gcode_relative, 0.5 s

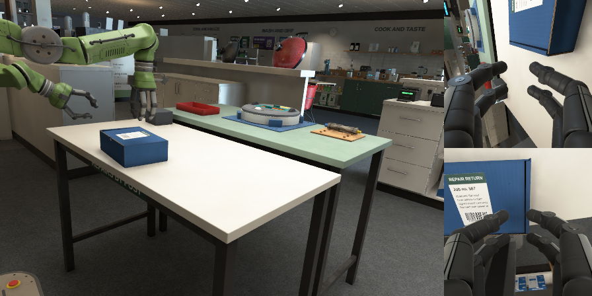R 556 -185 174, -3 0 -100, -1 -100 0, 22, tips 19 -19 146, 18 19 147, -18 19 146, -18 -19 147. L 454 53 157, 87 -4 -50, -50 2 -87, 28, tips 19 22 147, 18 -22 147, -18 -22 147, -18 22 147. Base. Camera 87 -1179 389, 62 73 -28, 78 -63 7

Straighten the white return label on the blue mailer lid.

M2
